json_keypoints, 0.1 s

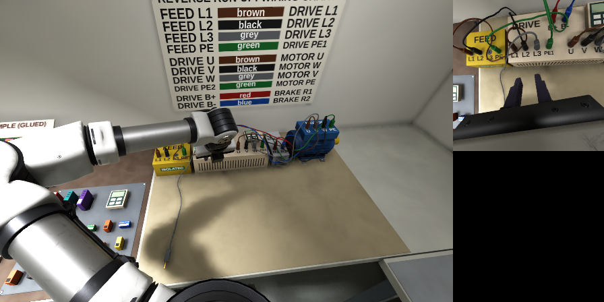R 719 -5 145, 47 12 -87, 19 -98 -3, 26. Base. Head -6 43. Camera 252 -8 607, 72 -7 -69, -10 -100 0
{"arm": {"points": [662.8, -18.7, 250.1, 714.8, 17.9, 145.7, 723.7, -27.5, 144.4]}, "base": [0.0, 0.0, 0.000], "head": [-0.099, 0.759]}

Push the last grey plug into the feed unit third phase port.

{"arm": {"points": [655.8, 0.0, 255.4, 692.6, 33.0, 143.6, 699.7, -12.7, 142.0]}}
